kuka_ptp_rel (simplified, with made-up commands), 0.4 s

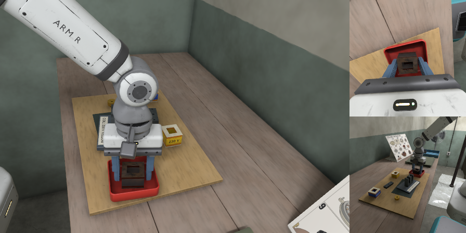R joints -11 11 123 0 45 -76, 460 77 876, 0 0 -100, -100 5 0, 57. Torso joints 378. Camera 438 -328 1305, 20 81 -56, 98 -17 10

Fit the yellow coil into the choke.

PTP_REL {A1 -0.18, A2 -2.91, A3 -2.68, A4 -0.01, A5 5.58, A6 4.02}
GRIP(63.6)
